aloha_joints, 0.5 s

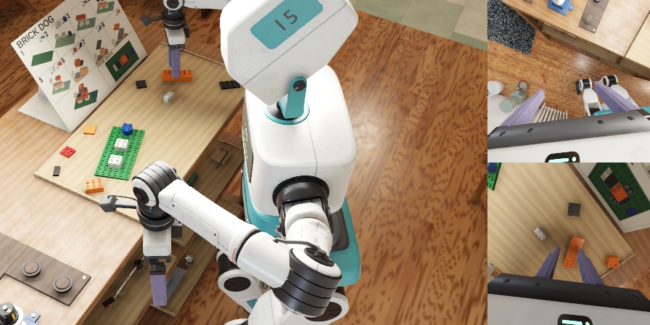R joints 113 103 -113 98 85 -90 -12, 304 -584 61, 0 1 -100, 15 -99 -1, 46. L joints -14 127 36 120 -51 87 -135, 337 283 269, 0 0 -100, 0 -100 0, 128. Torso joints 322. Base. Camera 300 973 1338, -10 -67 -74, -99 8 7
[-0.241, 2.211, 0.627, 2.086, -0.882, 1.514, -2.365, 1.00, 1.974, 1.798, -1.967, 1.718, 1.492, -1.577, -0.215, 0.36, 0.322, 0.000, 0.000, 0.000]

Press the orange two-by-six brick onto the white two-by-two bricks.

[-0.241, 2.211, 0.627, 2.086, -0.882, 1.514, -2.364, 1.00, 1.960, 1.817, -1.948, 1.685, 1.484, -1.578, -0.095, 0.36, 0.322, 0.000, 0.000, 0.000]
